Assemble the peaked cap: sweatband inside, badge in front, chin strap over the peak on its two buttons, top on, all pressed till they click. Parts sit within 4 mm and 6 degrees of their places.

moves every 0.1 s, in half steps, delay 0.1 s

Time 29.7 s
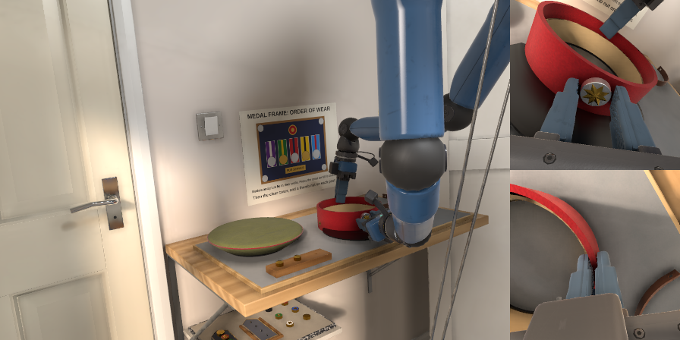C508 R563579567479598499490499600007e628512508 L572581520482516597591466523035e561523403

L509500485
L517498489
L524496497
L527496505
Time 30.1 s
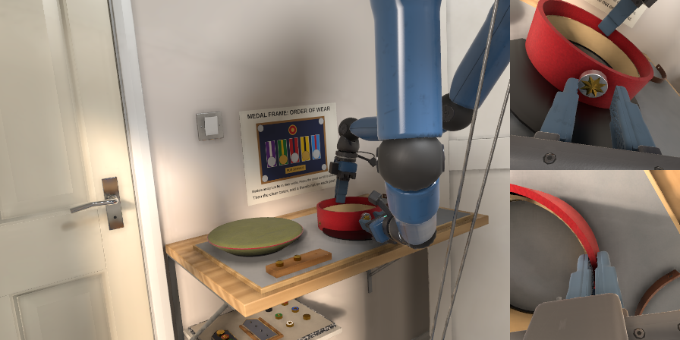C508 R563579567479598498490500600007e628512508 L575581517482516597591466523035e559523403

L521496511
R501500497 L509498514
R501502494 L500500514
R504504488 L495500518
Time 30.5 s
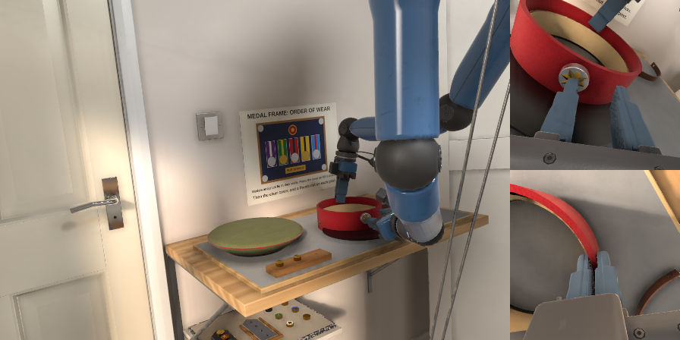C508 R563579567479598499491499600007e628512508 L578581519481516597591466523035e560524405

R503506482 L493500523
R504510476 L494500525
R503512479
R501512483 L498500515
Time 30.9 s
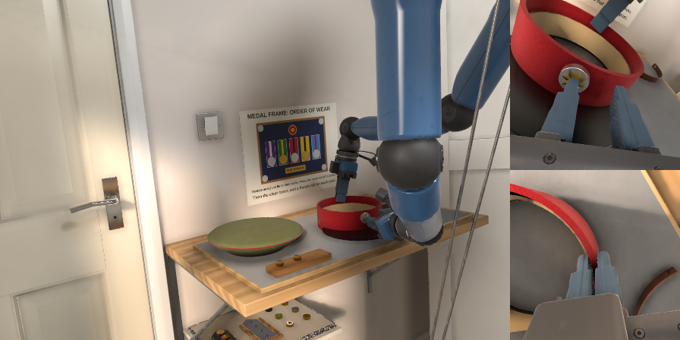C508 R564579567478598501492497600007e628513507 L578581520480515597591467524034e560524406

R500508488 L500500507
R499504494 L502500496
R500500496 L504500491
hold
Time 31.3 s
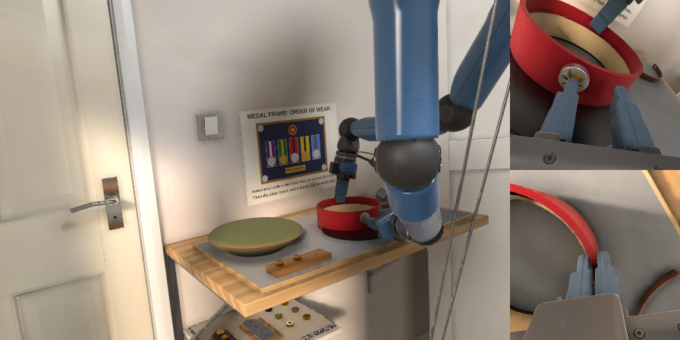C508 R563579567479598499491499600007e628513507 L578581519481516597591466523035e560524405

hold
R500498500
hold
hold
